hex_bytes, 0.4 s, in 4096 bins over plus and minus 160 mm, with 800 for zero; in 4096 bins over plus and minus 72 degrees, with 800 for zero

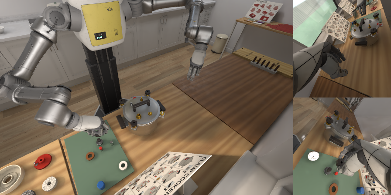R -222 580 337, 0 100 0, 95 0 31, 26, tips 15 29 134, 26 71 135, 6 72 135, -11 46 60. L 267 471 655, 0 100 0, 30 0 96, 32, tips 15 -27 135, 26 -74 136, 7 -75 136, -11 -43 71. Base. Camera 703, 1 71 71, 100 -2 0

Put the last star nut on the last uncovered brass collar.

81FC205EE804801704E447F48097FF8008008008037EF7F78008008007FD803801800800800B20800800800800800800800800800800800800800800800
